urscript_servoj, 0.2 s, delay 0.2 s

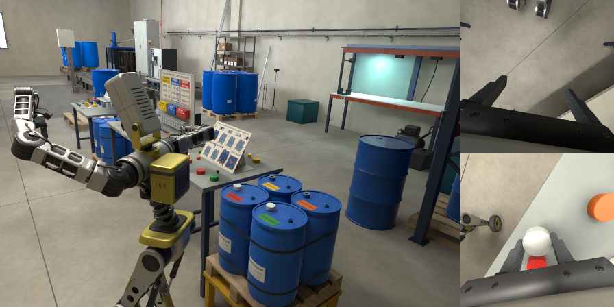R joints 80 110 -91 75 -84 81 -48, 185 -692 82, 0 0 -100, 20 -98 0, 49. L joints 122 28 -87 70 -68 115 -133, 470 168 386, 0 0 -100, 0 100 0, 110. Torso joints 417. Base. Camera -650 1112 804, 27 -91 -32, -95 -29 4
servoj([1.4010, 1.9233, -1.5952, 1.3004, -1.4611, 1.4093, -0.8385]) # right
rq_move(142) # right
servoj([2.1233, 0.4883, -1.5258, 1.2155, -1.1924, 2.0122, -2.3177]) # left
rq_move(0) # left
set_torso([0.417])
set_base([0.000, 0.000, 0.0000])

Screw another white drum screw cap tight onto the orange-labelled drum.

servoj([1.3994, 1.9243, -1.5941, 1.3007, -1.4619, 1.4098, -0.8358]) # right
rq_move(171) # right
servoj([2.1258, 0.4904, -1.5244, 1.2209, -1.1903, 2.0130, -2.3131]) # left
set_base([-0.003, 0.000, -0.0067])
